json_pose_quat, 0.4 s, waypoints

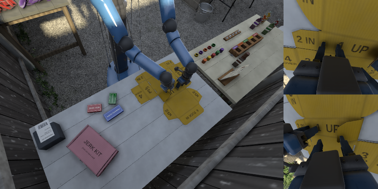R 596 19 61, 1 41 -91, 12 -91 -40, 59. L 614 136 15, 0 0 -100, -1 -100 0, 36. Base. Camera 826 -466 893, -32 31 -90, 57 82 8
{"right": {"position": [0.596, 0.019, 0.061], "rotation": [0.208, -0.976, -0.060, -0.019], "gripper": 0.059}, "left": {"position": [0.614, 0.136, 0.015], "rotation": [0.001, -1.000, 0.004, -0.001], "gripper": 0.036}, "base": [0.000, 0.000, 0.000]}

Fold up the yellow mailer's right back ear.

{"right": {"position": [0.576, 0.031, 0.057], "rotation": [0.206, -0.934, -0.283, -0.065], "gripper": 0.080}, "left": {"position": [0.614, 0.138, 0.013], "rotation": [0.001, -1.000, 0.004, 0.000]}, "base": [0.000, 0.000, -0.001]}
